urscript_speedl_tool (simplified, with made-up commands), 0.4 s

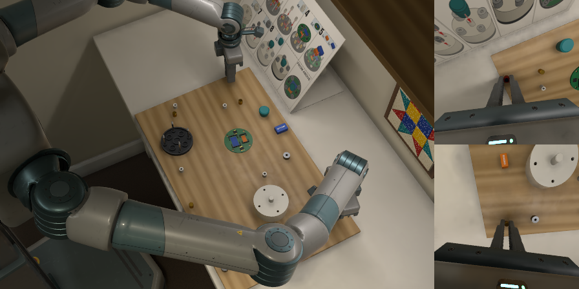R 278 1501 678, -1 100 0, -22 0 98, 12. L 3 1505 1159, -1 100 0, 23 0 -97, 17. Base. Camera 1534, -2 86 52, 100 2 0

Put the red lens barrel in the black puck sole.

right: speedl(in_tool([0.000, 0.000, 0.000, 0.00, 0.00, 0.00]), a=5)
right: rq_move(236)
left: speedl(in_tool([-0.028, 0.022, -0.113, -0.01, 0.01, 0.07]), a=5)
left: rq_move(226)
set_base([0.000, 0.000, 0.000])
